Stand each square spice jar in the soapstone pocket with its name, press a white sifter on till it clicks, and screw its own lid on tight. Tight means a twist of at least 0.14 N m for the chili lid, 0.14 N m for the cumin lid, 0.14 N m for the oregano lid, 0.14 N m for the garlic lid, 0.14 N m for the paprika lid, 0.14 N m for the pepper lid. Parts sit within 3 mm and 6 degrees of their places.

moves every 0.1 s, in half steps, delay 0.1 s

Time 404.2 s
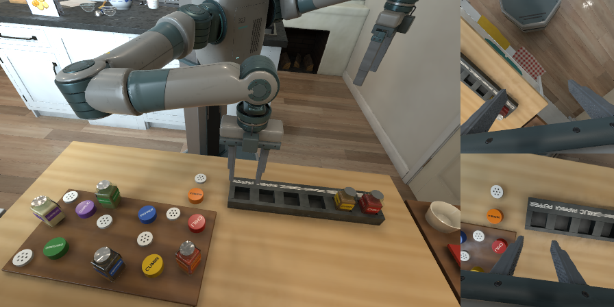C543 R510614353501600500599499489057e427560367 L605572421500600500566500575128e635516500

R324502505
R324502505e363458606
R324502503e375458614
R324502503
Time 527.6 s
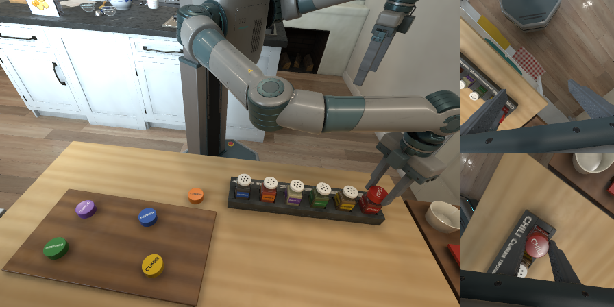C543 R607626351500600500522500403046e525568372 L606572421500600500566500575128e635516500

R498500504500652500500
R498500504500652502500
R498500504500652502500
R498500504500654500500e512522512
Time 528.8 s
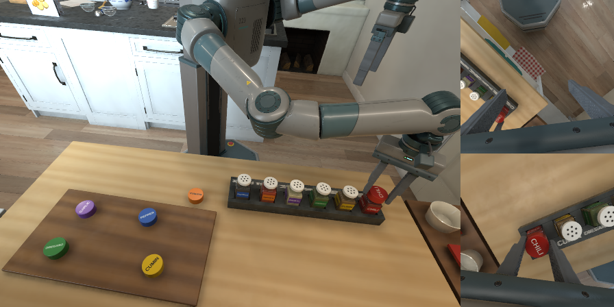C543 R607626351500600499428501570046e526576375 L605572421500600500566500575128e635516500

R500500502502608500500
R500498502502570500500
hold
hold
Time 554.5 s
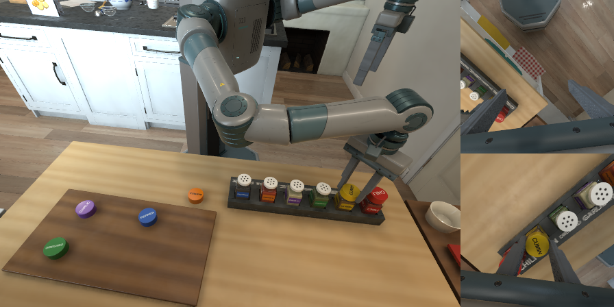C543 R589627353500600500448500586046e506576365 L605572421500600500566500575128e635516500

hold
hold
hold
hold
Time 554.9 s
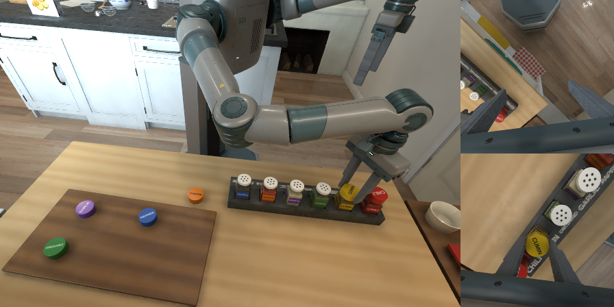C543 R589627353500600500463500593046e506576365 L605572421500600500566500575128e635516500

R500498502500502500514
hold
hold
hold
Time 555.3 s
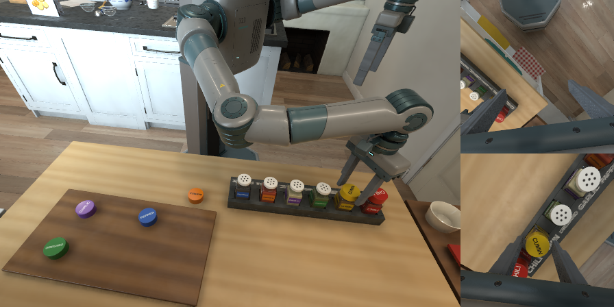C543 R589627353500600500464500593060e506576365 L605572421500600500566500575128e635516500

R498496504498498500500
R496478502498492500500
R490454500500482500500e494466492
R454440493500468500500e455446477
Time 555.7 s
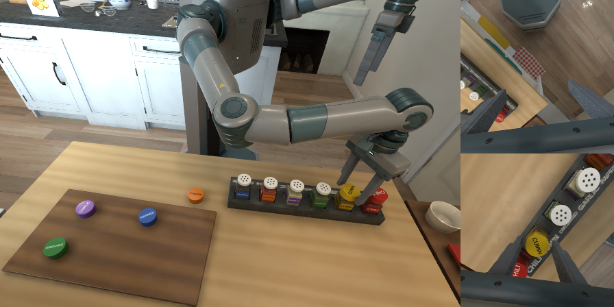C543 R589625353500600500462500593060e506576365 L605572421500600500566500575128e635516500

R408442487500452500500e409436465
R363464478500440500500e365454462
R335488475502434500500e341476469
R323508471502432500500
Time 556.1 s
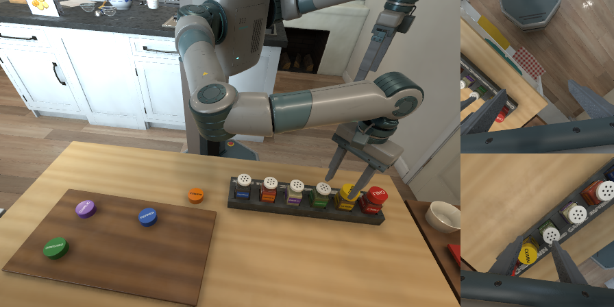C543 R574618350500600499440501580060e494567360 L605572421500600500566500575128e635516500

R319514471502430500500
R319518471502430502500
R319518473500430502500
R319518471500430502500
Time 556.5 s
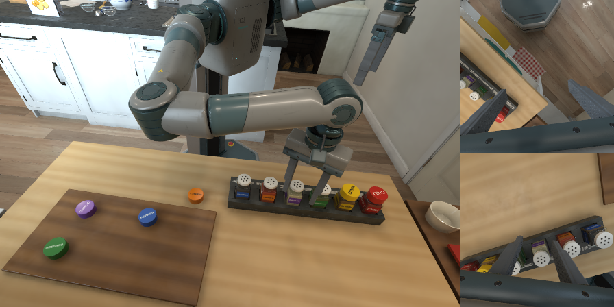C543 R546620345500600500414501551060e466566358 L605572421500600500566500575128e635516500

R319518471500430500500
R317518471500430502500
R319518471500430502500
R319518471500430502500
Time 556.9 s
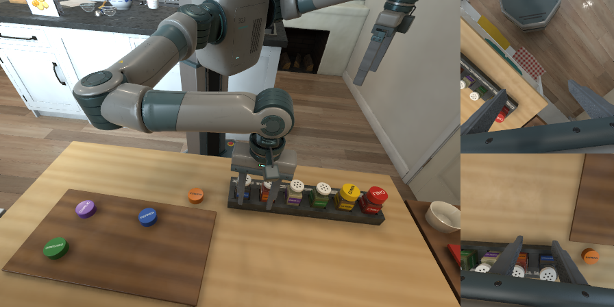C543 R517624340500600500401500515060e438564363 L605572421500600500566500575128e635516500

R319516471500430500500
R319516471500430500500
R319516469500430500500
R319518469500430502500
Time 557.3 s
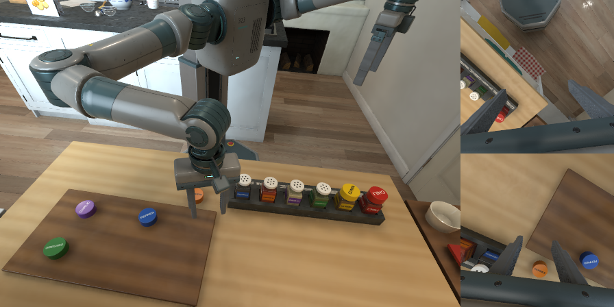C543 R488627335500600500403500476060e415559374 L605572421500600500566500575128e635516500

R319518469500430502500
R319518471500430500500
R319516471500430500500e432462566
R319516469498430500500
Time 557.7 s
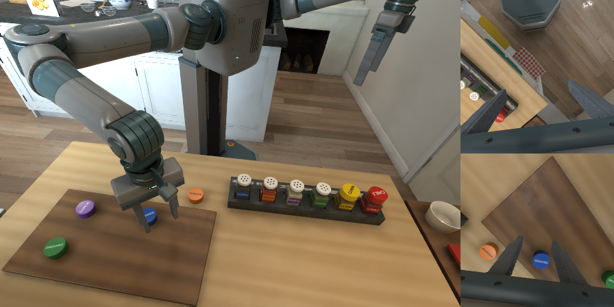C543 R459631330500600501419500441060e399551386 L605572421500600500566500575128e635516500

R319516469498430500500
R319518469498430500500
R319518469498430500500
R327516471498430502500
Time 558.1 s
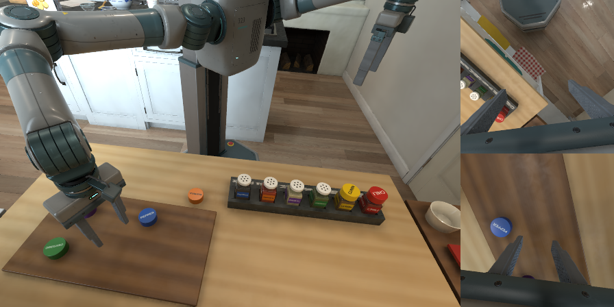C543 R430634324501600500447501415060e390545396 L605572421500600500566500575128e635516500

R339514475498432502500e486500516
R369510480498440502500e492508508
R400508485498454502500
R438504492500470502500
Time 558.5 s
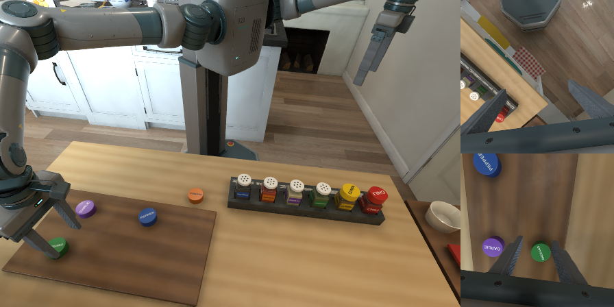C543 R406637320501600500480500402060e387544400 L605572421500600500566500575128e635516500

R468500497
R488498500
hold
R498496502498500500500
